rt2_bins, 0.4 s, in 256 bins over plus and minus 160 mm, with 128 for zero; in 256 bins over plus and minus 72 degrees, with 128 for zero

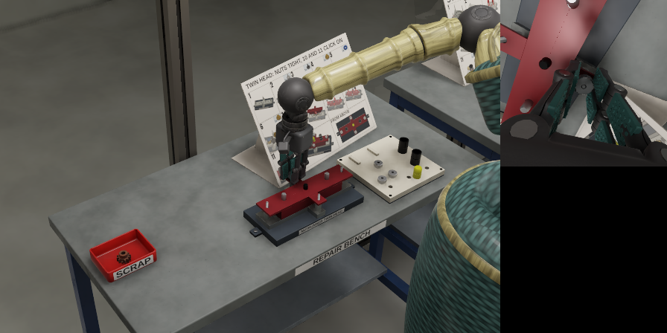R 675 -101 90, 0 -1 -100, 99 11 0, 20. Base. Camera -318 967 1211, 59 -54 -60, -68 -73 0

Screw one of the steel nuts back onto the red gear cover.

0 128 128 128 128 128 128 180 128 128 128
